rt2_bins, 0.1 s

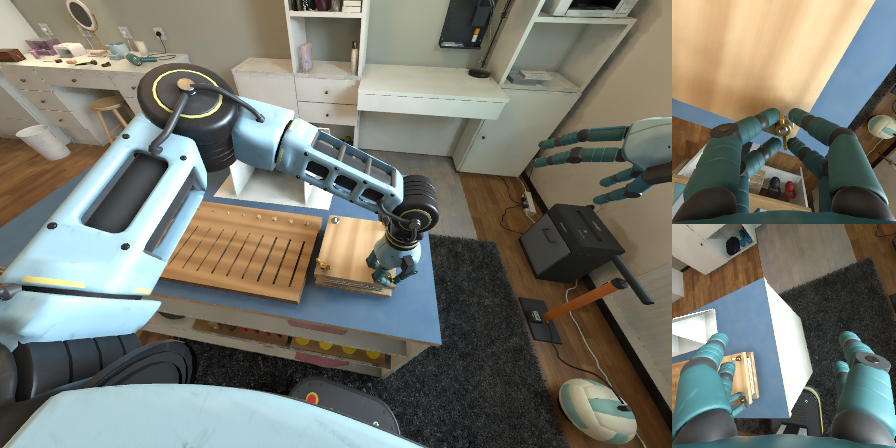R 554 -284 1092, 51 27 -82, -7 -93 -35, 112, tips 19 -66 131, 19 66 131, -19 66 131, -19 -66 131. L 393 -21 871, 0 0 -100, 50 -86 0, 8, tips 19 12 130, 19 -12 131, -19 -11 130, -19 11 130. Base. Head 17 50. Camera 128 21 1330, 62 19 -76, 29 -96 0

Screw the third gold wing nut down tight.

0 128 128 128 128 128 128 0 128 128 128 128 128 128 128 128 128 128 128 128 128 128 128 128 128 128 238 128 127 128 128 126 128 128 130 128 128 129 128 128 128 128 128 128
